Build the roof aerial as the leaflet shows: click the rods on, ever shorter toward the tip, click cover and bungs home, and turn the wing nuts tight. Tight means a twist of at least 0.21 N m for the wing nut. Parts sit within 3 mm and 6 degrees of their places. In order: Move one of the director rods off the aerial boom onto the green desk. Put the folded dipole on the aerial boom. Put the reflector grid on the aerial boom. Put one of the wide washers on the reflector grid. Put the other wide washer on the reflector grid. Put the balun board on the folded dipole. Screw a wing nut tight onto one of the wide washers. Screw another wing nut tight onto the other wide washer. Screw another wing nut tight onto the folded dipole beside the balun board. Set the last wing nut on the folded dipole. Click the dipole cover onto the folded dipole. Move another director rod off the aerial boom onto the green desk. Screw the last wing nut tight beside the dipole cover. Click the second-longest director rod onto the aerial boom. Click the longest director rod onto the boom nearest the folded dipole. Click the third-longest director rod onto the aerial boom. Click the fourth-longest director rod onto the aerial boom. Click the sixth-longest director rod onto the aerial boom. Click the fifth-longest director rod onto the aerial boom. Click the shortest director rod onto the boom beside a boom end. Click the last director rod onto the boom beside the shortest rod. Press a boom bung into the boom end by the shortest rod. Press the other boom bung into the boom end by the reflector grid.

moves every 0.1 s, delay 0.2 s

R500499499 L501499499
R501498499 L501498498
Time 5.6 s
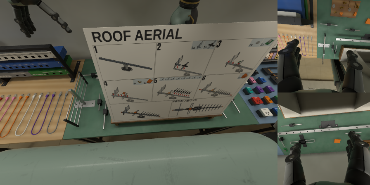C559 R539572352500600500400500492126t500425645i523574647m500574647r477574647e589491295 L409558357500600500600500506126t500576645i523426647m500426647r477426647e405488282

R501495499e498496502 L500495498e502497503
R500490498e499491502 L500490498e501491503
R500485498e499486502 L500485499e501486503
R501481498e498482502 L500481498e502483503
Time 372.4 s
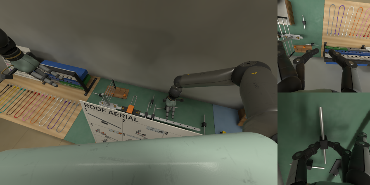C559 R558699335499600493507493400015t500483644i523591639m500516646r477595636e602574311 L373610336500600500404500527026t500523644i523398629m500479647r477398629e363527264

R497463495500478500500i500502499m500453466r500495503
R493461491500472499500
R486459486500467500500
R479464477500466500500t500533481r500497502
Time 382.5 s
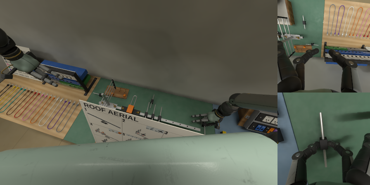C559 R628703301487598483405492530019t500481645i523602629m500517647r477603629e636568274 L373609336500600500404500527026t500523644i523398629m500479647r477398629e363526265

R500486500i500494505r500494505
R499475500i500494505r500494505
R498466500i500493505r500494505
R492461503i500493504r500493505
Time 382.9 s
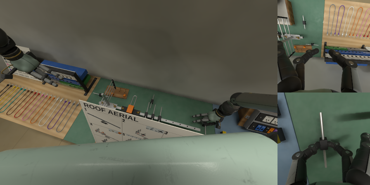C559 R628700301487598483405492530015t500483644i523596634m500515645r477597634e637566272 L373609336500600500404500527026t500523644i523398629m500479647r477398629e363526264

R484460507499501500500i500493504
R473465513i500493504r500497502
R464471518i500493504r500497502
R457480521i500493504e493497522
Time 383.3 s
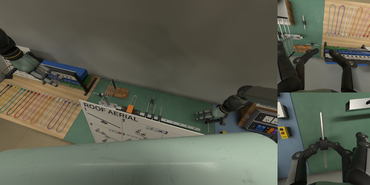C559 R624684303487598483405492530015t500483643i523588640m500516645r477590640e640559265 L373609336500600500404500527026t500523644i523398629m500479647r477398629e363526265

R453487522i500494503e489499530
R452491520500499500500e487501532
R450493514
R450492508
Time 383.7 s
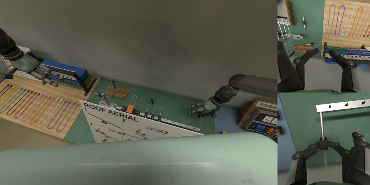C559 R607675312487598483405493531015t500483643i523581644m500516645r477587641e638558272 L373610337500600500404500527026t500523644i523398629m500479647r477398629e363526265

R449492502500500501500
R449492494
R449493488
R451493482499499500500e485503522
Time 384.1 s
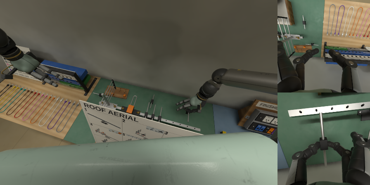C559 R585672317487598483405493530015t500483643i523579645m500516645r477587642e633559282 L373610336500600500404500527026t500523644i523398629m500479647r477398629e363526264

R452493479e484504522
R455494478e483506521
R459496479e483507520
R467500483e484506518
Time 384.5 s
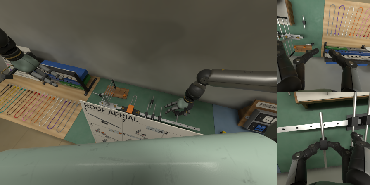C559 R564669310488598482405493529015t500483643i523579645m500516645r477587642e627561291 L373610336500600500404500527026t500523644i523398629m500479647r477398629e363527264

R477505487
R488510492
R497512496
R501509499
